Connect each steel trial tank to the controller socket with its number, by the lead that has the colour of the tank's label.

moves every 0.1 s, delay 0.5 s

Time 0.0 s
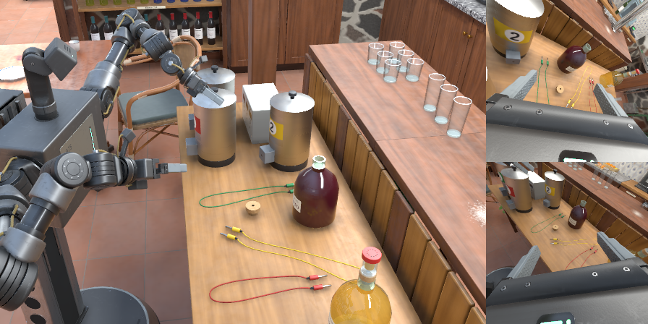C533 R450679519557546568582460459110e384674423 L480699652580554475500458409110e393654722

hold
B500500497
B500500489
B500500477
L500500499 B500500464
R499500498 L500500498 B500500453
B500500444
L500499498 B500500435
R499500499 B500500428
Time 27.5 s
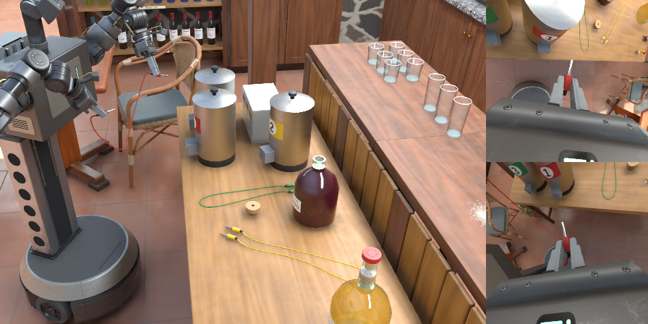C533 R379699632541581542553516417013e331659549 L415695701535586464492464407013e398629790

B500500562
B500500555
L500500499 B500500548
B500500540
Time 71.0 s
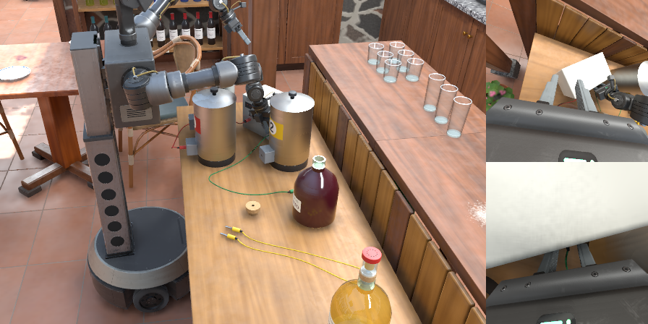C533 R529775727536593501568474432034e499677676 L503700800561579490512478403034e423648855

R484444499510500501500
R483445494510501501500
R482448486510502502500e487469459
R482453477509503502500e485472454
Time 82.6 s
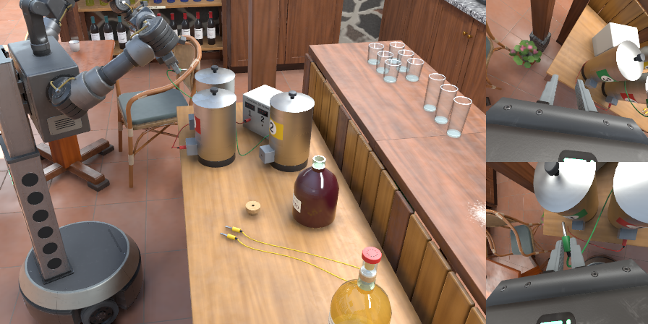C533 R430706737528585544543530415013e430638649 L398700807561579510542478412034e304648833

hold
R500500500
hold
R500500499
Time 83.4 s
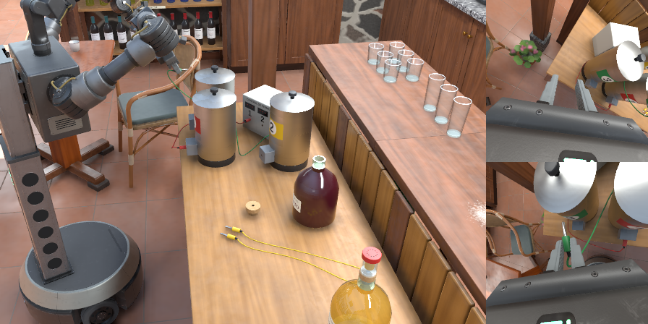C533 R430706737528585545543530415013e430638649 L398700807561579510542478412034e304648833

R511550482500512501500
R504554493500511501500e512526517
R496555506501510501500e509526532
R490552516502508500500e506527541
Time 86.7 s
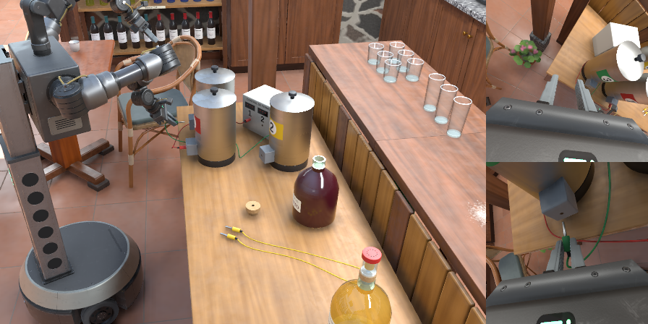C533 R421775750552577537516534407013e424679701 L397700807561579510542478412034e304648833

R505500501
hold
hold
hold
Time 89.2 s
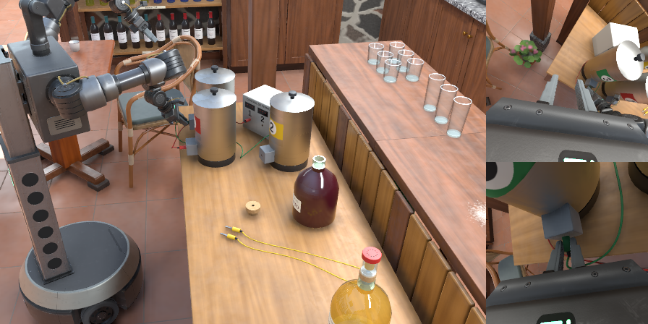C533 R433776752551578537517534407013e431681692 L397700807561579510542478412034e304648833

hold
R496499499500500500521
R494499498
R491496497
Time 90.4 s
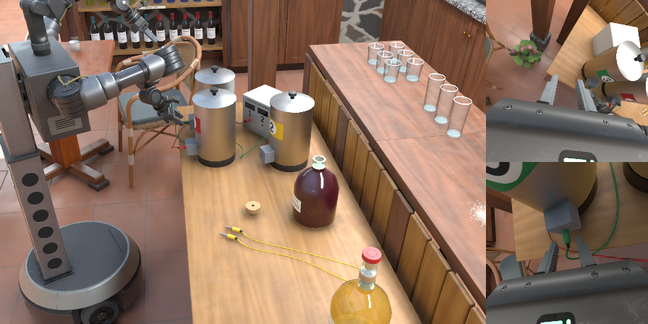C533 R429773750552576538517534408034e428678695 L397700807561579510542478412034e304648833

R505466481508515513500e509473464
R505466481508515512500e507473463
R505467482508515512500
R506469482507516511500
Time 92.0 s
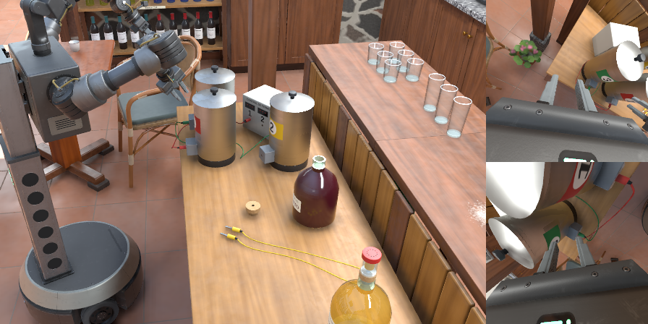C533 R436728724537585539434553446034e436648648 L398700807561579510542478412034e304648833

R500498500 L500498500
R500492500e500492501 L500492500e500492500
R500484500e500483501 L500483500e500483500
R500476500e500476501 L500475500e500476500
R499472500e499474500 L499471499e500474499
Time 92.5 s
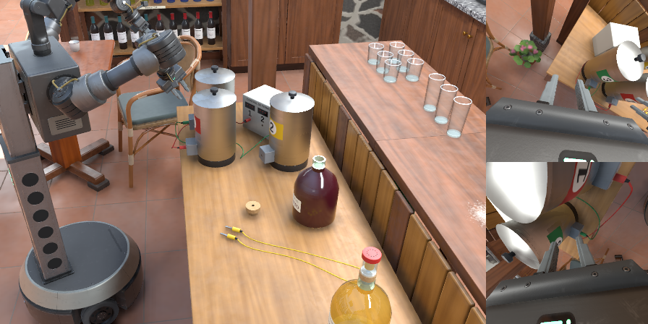C533 R436726723537584539432553449034e435646644 L398700807561579510542478412034e304648833

R499472500e499474499 L499472499e500475499
R500475500e499476500 L500475500e500476500
R500477500e500477500 L500478500e500477500
R500478500e500478500 L500478500e500477500
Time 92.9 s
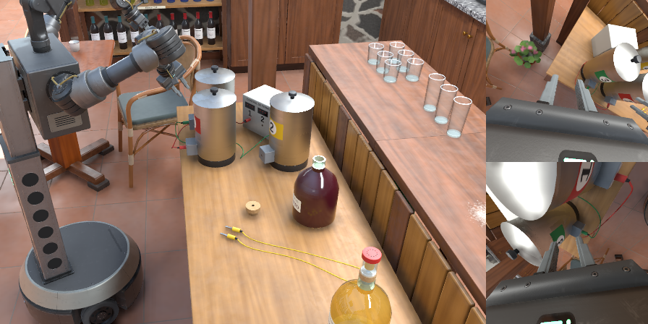C533 R437721723537584539432553449034e435643644 L398695807561579510542478412034e304645833

R500480500e501479501 L500480500e500479500
R500485499e502483502 L500485500e501482501
hold
hold
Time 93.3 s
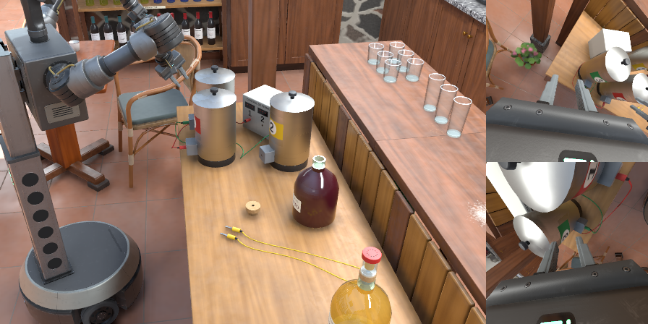C533 R436711723537584539432553449034e435633644 L398685807561579510542478412034e304635833

hold
hold
hold
hold
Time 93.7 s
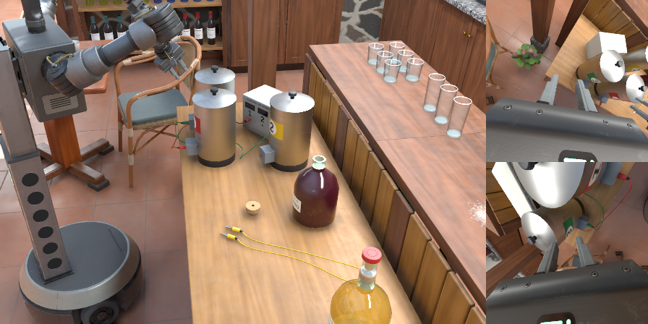C533 R436704723537584539432553449034e435625644 L398678807561579510542478412034e304626833

B505500494
B516500480
B530499462
L507502500 B542498446
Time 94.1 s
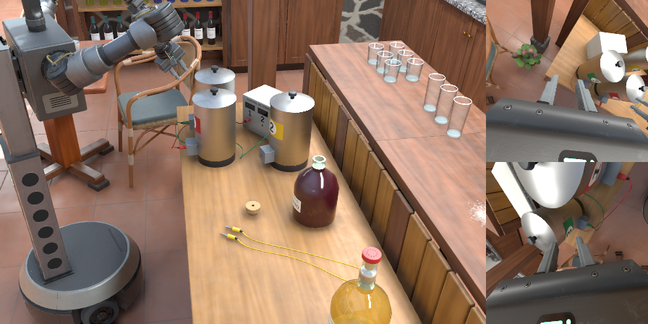C533 R437704723537584539432553449034e436624645 L398678807561579510542478412034e304626833

R507504499 B551497435
B555496431
B555496432
R498498498500501500500 B549497439
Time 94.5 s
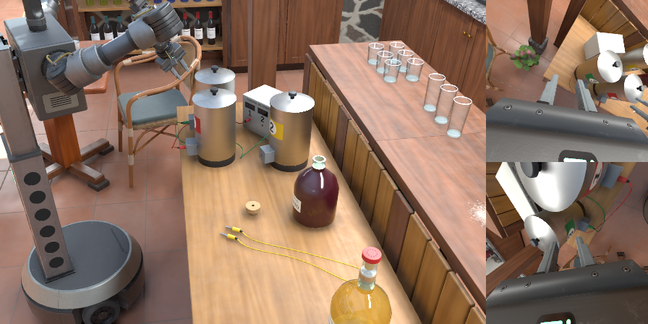C533 R439703720538584538431553452034e437624643 L403677806562578508539478411034e309626834

B539498452
R497498501500500500500 B526499468
B513499484
L494498502 B510499493
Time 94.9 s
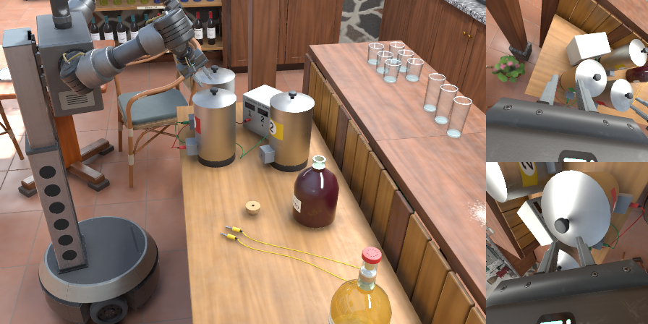C533 R464704703544585530422553465034e445624629 L445678794561579496522478405034e353625839

R495497502 B520499491
B536499484
B549499478
R511506499 B557498474
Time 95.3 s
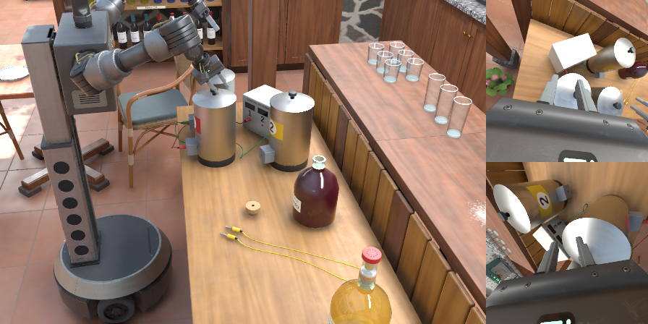C533 R479704690547585524418552476034e450624617 L471678782560579488510478403034e390625838

B560498472
B555499475
L495496499 B545499481
L494496501 B531499485
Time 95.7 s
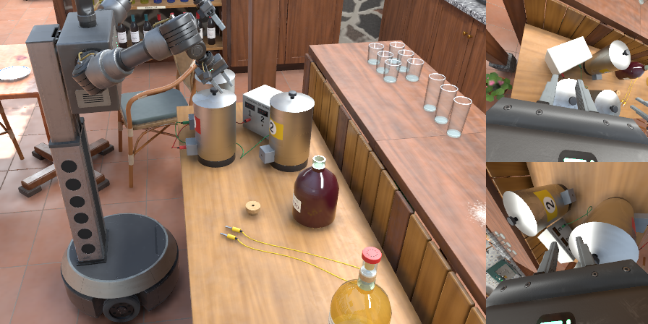C533 R485702687549584522418553479034e455624615 L480677780561578486506478403034e402626838

B515500492
R497499500
hold
hold
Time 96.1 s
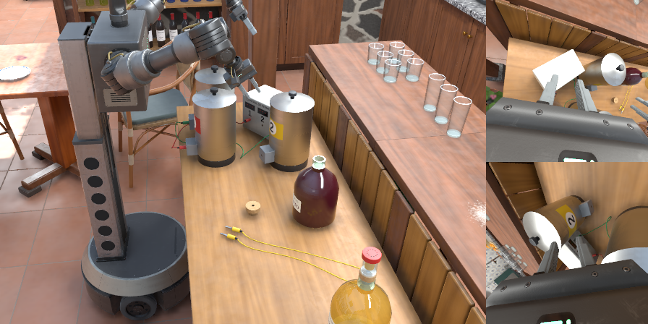C533 R510704679549585519416552485034e471624610 L513679772558579482499478402034e436626837

hold
hold
hold
hold
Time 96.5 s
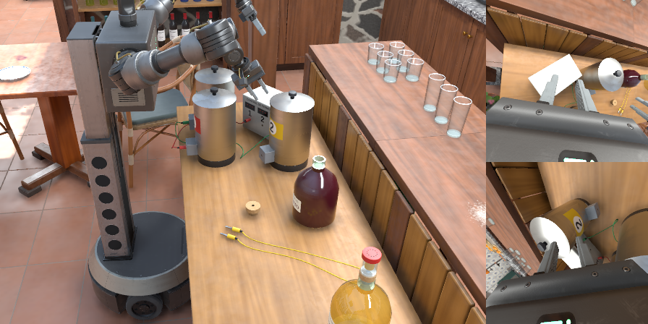C533 R515704678550585518416552487034e477624608 L519678770558579481497478402034e447626836

hold
hold
hold
R504506492501504501500
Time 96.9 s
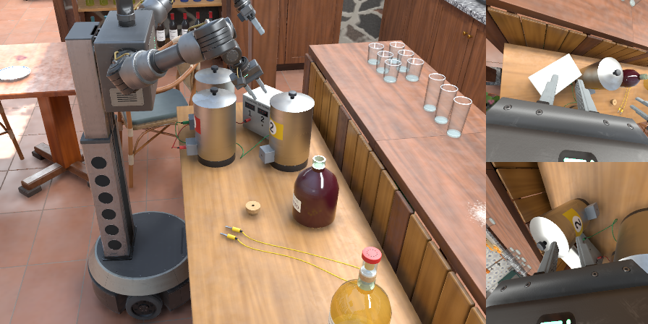C533 R514704677550585518416553487034e477624608 L519678770558579481497478402034e447626836

R507511483503508502500
R510517473505514502500
R511520468506517502500
R512524465506519503500
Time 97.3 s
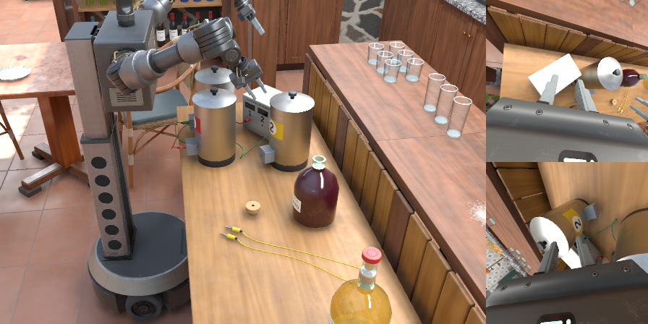C533 R514704677550585518416553487034e477624608 L518678770558579480497478402034e448626836

R512525464505519503500
R511525465505519503500e496518480
R510524465505519503500e495517481
R508524466506519503500e494518480
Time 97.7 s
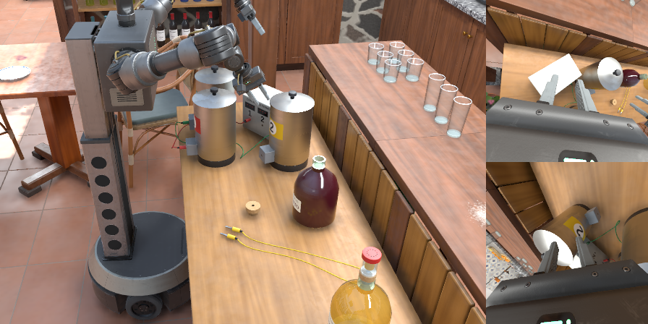C533 R517709670551585515414551501034e477628604 L518678770558579480497478402034e448626836

R507525466506519503500e494519480
R506525466505519503500
R505525466505518503500
R503525467505518503500
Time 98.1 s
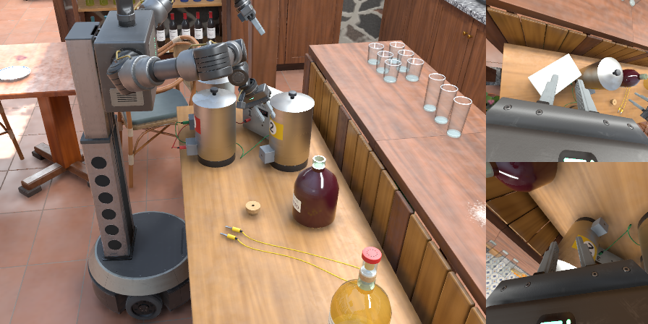C533 R522719656550586508415546527034e476636595 L518678770558579480497478402034e448626836

R501525467505519504500
R500525468505519505500
R498525469505519505500
R496526470505518505500e493513489
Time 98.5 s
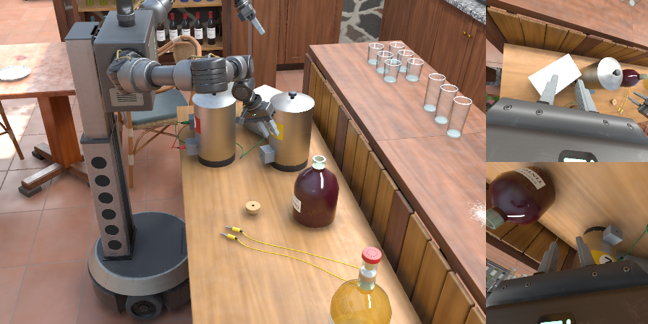C533 R524729642547588502424539552034e474644588 L518678770558579480497478402034e448625836

R495526470505518506500
R494525471504518507500
R492525471504518508500
R490523473504517508500
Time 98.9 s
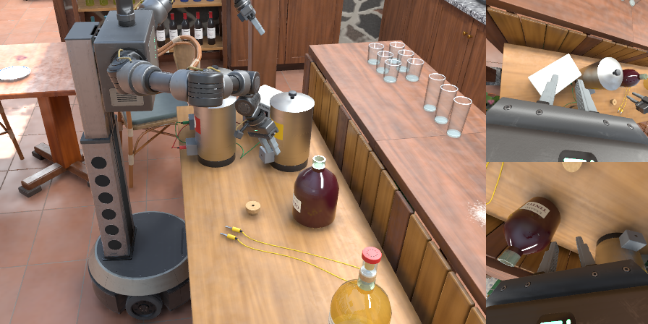C533 R525739629542591497438531572034e471651582 L518678770558579480497478402034e448626836

R489523474505517509500
R488521476505517510500
R487520477505516510500
R486518479504516511500
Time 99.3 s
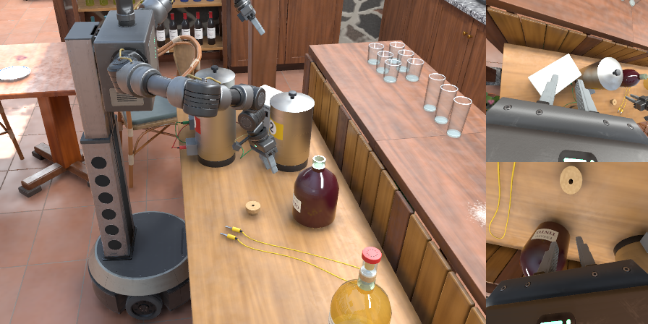C533 R523748619534594494454522586034e468657578 L518678770558579480497478402034e448625836

R485518481504516511500
R485516482504515512500
R483515482505515513500e502506501 Le500500499
R483513484505514513500
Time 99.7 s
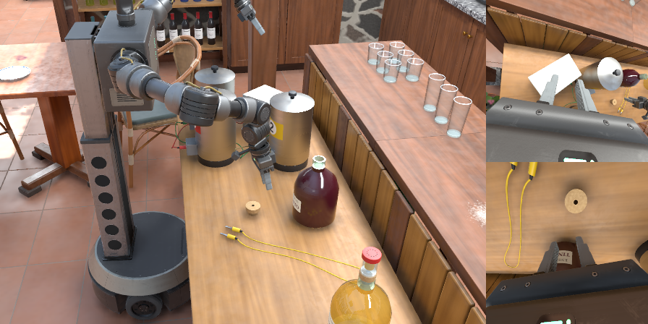C533 R519758607518598494476510597034e466662575 L518678770558579480497478402034e448625836

R482512485504514514500
R480511486504513514500
R479510486504512515500
R477510487504512515500
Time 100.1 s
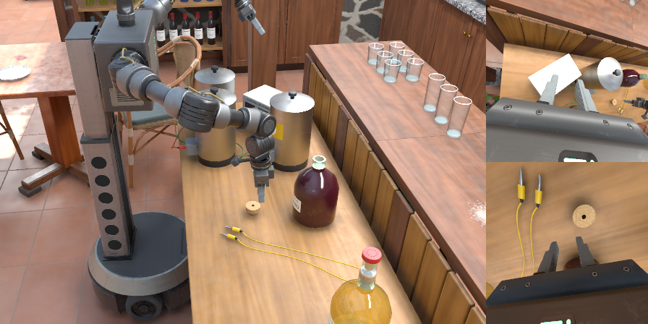C533 R513765599501600498496502600034e466666574 L518678770558579480497478402034e448625836

R478508488503512516500
R477507489503512516500
R478505490503512515500
R482504492503510513500
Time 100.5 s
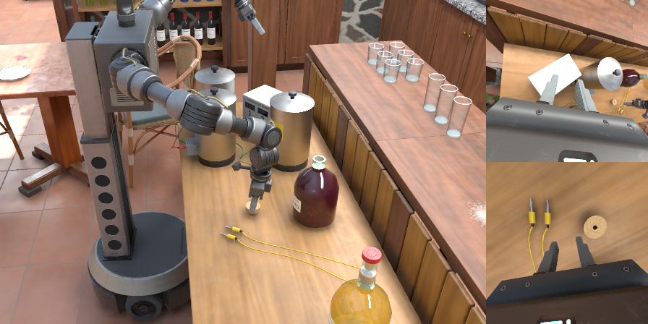C533 R505770593483598506516497599034e467669575 L518678770558579480497478402034e447625836

R486502495502508510500
R493500498
R497500499500501502500
hold
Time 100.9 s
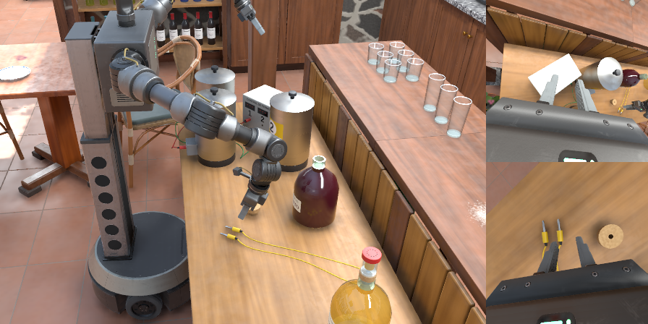C533 R496773588463592515532498595034e470674578 L518678770558579480497478402034e447625836

hold
hold
R499510499
R499521498
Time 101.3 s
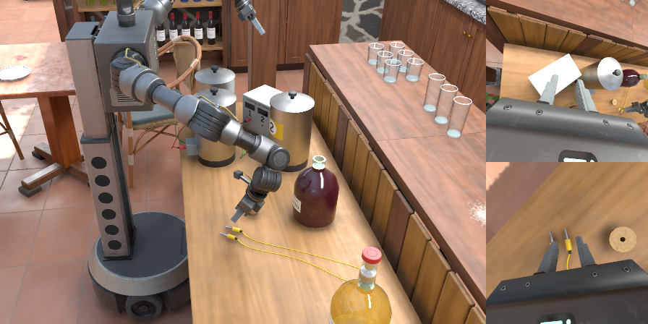C533 R492774586455587521541500591034e473678582 L518678770558579480497478402034e448625836

R499530498500501501500
R501531498
R500525499
R500517499
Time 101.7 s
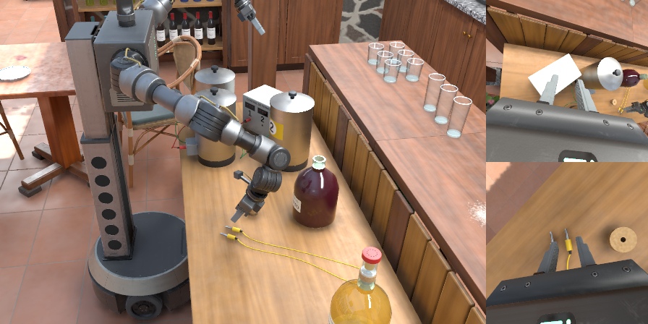C533 R492774586455587521541500591034e473679582 L518678770558579480497478402034e448625836

R500509500
R500505500
hold
hold
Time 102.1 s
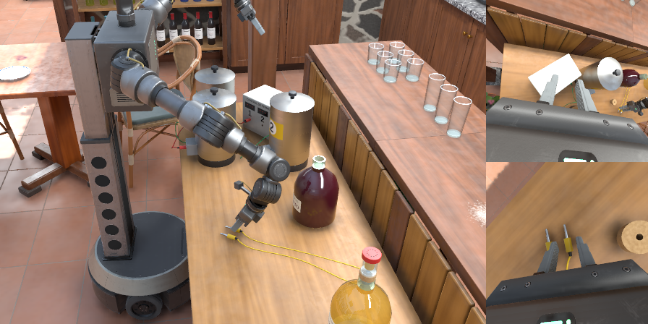C533 R492786585454586521542500591034e475687587 L518678770558579480497478402034e447625836

R500501500500500500466
hold
hold
hold
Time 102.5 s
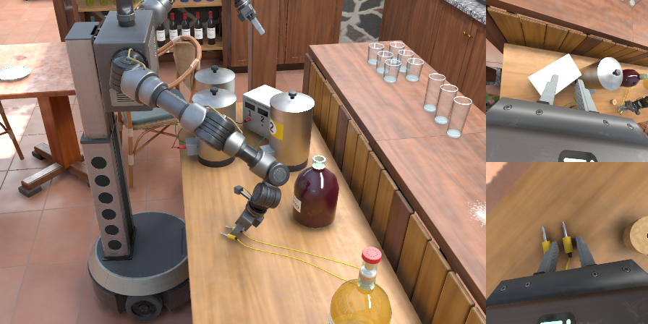C533 R492789585454586521542500591034e476691590 L518678770558579480497478402034e448625836

hold
hold
R504498500500496497500
R509494501500492494500
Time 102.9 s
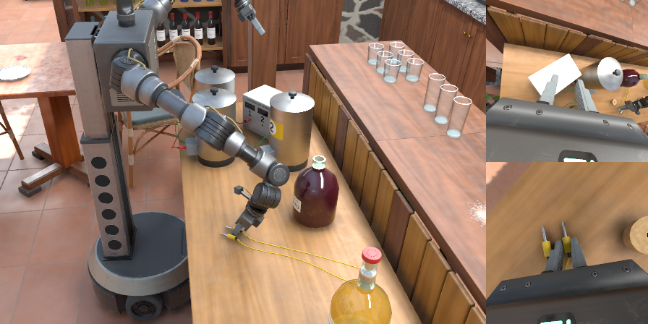C533 R492789585454586521542500591014e476691590 L518678770558579480497478402034e448625836

R514489502501488490500e493475483
R516485503501486488500
R517482505500484487500
R516483507500484487500
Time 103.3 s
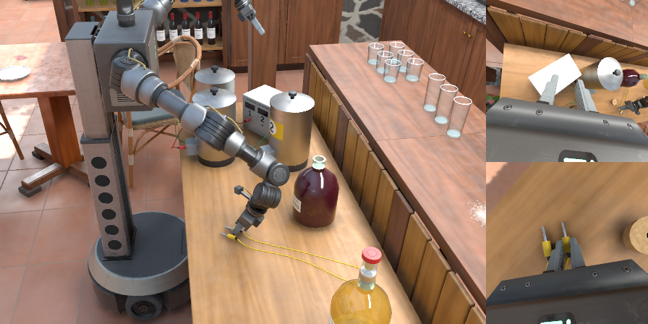C533 R492789585454586521542500591013e476691590 L518678770558579480497478402034e448625836

R515483509500484487500
R514483510500484487500
R513483511499484487500
R511483513499484488500
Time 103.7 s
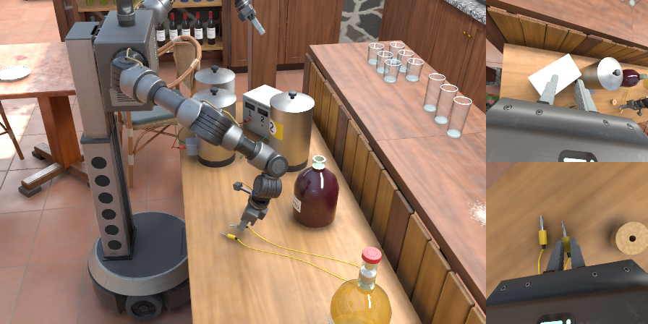C533 R497785586464592515525495597013e474683584 L518678770558579480497478402034e448625836

R509484515498483488500
R508485516498483488500
R507486517498483488500
R507486517498483489500
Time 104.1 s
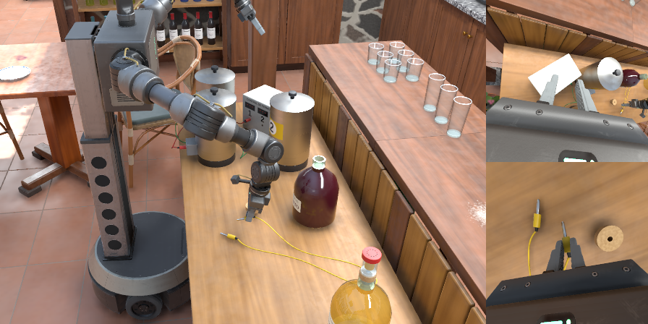C533 R503778590478597507501493600013e469675578 L518678770558579480497478402034e448625836

R506487518498482490500
R505488519498482490500e494499495
R504489519498482490500e494500495
R505490519497482490500e498499498
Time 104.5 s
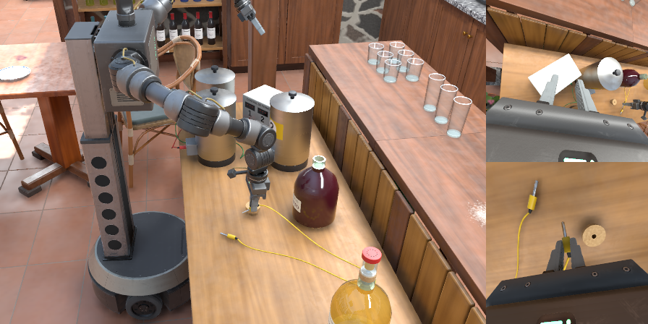C533 R507772596494600502477497597013e465669573 L518678770558579480497478402034e448625836

R506490520497482491500e501496501
R505492520497482491500e501496501
R504493521496481491500
R504492521496481492500
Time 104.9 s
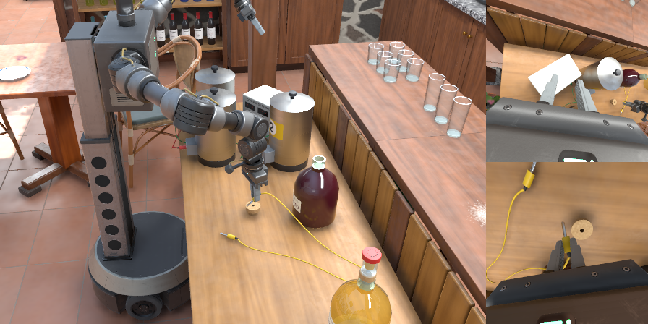C533 R509767602507600499457504590013e463667571 L518678770558579480497478402034e448625836

R503494521496481493500
R503494520496481493500
R503495521495481493500
R502495520495481493500
